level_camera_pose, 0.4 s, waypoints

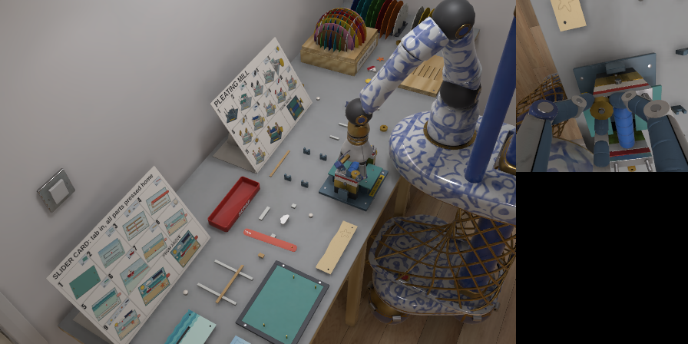R 195 1166 1043, 1 100 0, -30 0 95, 22, tips 0 -19 146, 17 9 146, -16 9 146. Base. Camera 1290, -7 73 68, 100 9 0
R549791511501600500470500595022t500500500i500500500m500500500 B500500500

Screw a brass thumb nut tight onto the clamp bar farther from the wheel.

R549791511501600500558500581007t500509496i487494494m511493494
